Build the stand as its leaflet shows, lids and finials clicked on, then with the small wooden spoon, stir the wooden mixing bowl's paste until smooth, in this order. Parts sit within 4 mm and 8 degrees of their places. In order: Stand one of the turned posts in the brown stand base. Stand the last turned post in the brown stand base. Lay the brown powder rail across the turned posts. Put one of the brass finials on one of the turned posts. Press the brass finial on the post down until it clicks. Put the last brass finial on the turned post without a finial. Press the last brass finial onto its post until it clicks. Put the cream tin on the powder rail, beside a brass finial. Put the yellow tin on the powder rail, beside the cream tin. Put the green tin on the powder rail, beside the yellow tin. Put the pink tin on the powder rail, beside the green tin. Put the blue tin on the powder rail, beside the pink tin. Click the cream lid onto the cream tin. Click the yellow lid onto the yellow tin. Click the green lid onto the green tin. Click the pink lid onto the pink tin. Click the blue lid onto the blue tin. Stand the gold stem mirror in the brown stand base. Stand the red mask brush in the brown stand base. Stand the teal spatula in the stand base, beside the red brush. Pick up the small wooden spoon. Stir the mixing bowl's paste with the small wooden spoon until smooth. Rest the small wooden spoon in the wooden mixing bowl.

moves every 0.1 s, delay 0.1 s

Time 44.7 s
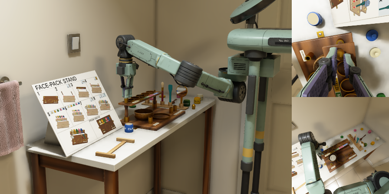C513 R474593681500600500422500562012e541560627

R500508500
R500511500
R500514500
hold
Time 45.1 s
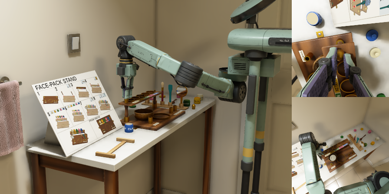C513 R475593681499600500422499562013e542560627

hold
R499509499
R499506499
R499503499
R500500500500500499516
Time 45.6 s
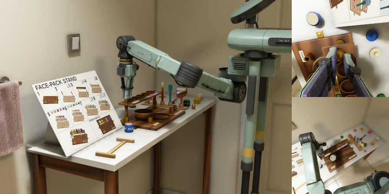C513 R474593681499600500422499562013e541560627

hold
R500500500
hold
hold
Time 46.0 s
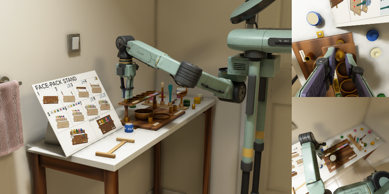C513 R474593681500600500422500562027e541560627

hold
hold
R500503500
R500507500
R500509500
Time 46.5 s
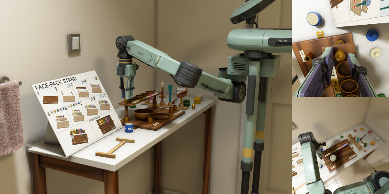C513 R474594681500600500422500562029e541561627

R500508500
hold
hold
hold
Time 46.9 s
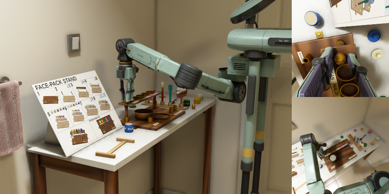C513 R474597681500600500422500562029e541562626

R500500500500500500483
hold
hold
hold
hold
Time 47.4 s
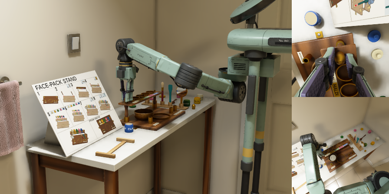C513 R474597681500600500422500562020e541562626

hold
hold
R500500500500500500490
R500499500
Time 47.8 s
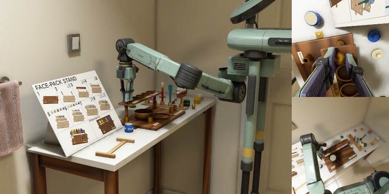C513 R474597681500600500422500562019e541562626

R500496500
R500495500
hold
hold
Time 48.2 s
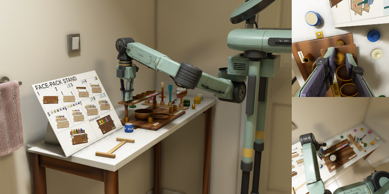C513 R474595681500600500422500562019e541561627

hold
R500502500
R500505500500500500516
hold
hold
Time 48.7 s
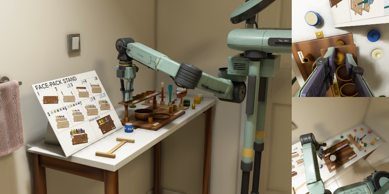C513 R474597681500600500422500562021e541562626

hold
hold
hold
R500499500
R500491500
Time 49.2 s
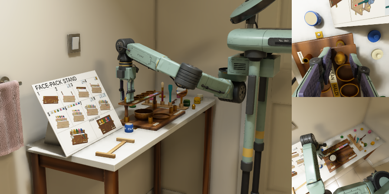C513 R474597681500600500422500562035e541562626

R501482501500500500505
R507472505
R515470510499499501500
R528481519498498501500
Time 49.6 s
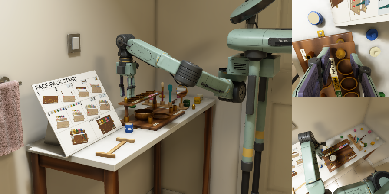C513 R476588682500600500422500562040e542557628

R539497527498498501500
R545505532498498501500
R546507532498497501500
R547506533498497501500
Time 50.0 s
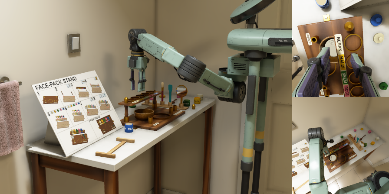C513 R492586693497600497420500560040e546553627

R547507533498498501500
R546506532498498501500e495496507
R546506533498498500500e490498511
R545506532498497500500e490493514
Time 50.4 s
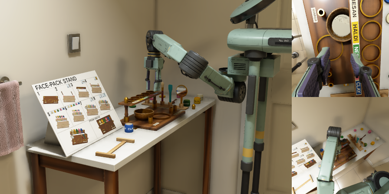C513 R511589706495600493418500557040e545550630

R546506532498497501500e493485518
R547506533498498501500e487489522
R547507533498498501500e482493528
R546507533498498500500e477497533
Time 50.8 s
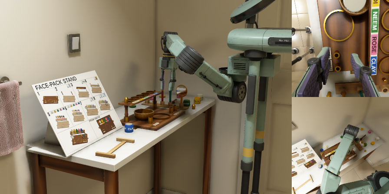C513 R529591719493599489416500554040e540545639

R547506533498498500500e475497539
R546506533499497501500e473500546
R545506532498497501500e474500552
R547507533498497501500e473504562
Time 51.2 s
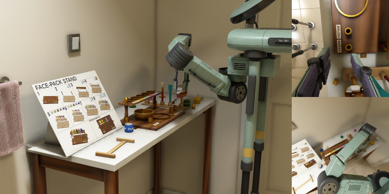C513 R548594732491599486414499551040e530544657

R545509534498498501500e478503567
R539517535498498501500e481508568
R530525536498498500500e483516567
R516534534e484527556
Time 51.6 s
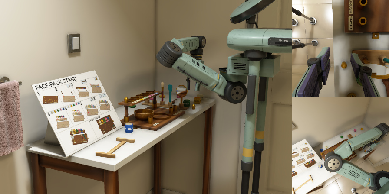C513 R565599746489598482412499548040e522547684

R504538529e488526537
R496533519
R494523512
R495512506
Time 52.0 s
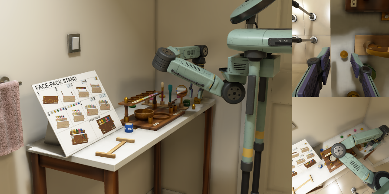C513 R567612756490598481412501548040e519555696

hold
hold
hold
R500506500
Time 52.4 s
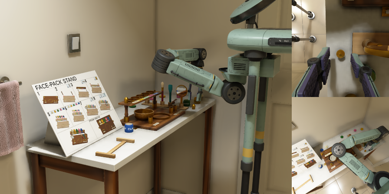C513 R566614757490598481412500548040e519555695

R500512500
R499517500
R499518501
R500516500
